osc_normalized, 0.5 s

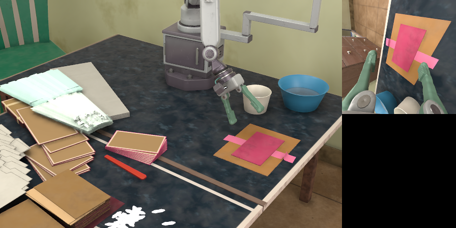R 356 374 617, 8 62 -78, -8 -77 -63, 100. Camera 1573 822 1333, -75 -44 -49, -50 86 -1

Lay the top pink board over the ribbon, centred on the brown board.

[-0.010, -0.087, 0.256, 0.066, -0.007, 0.003, -0.99]
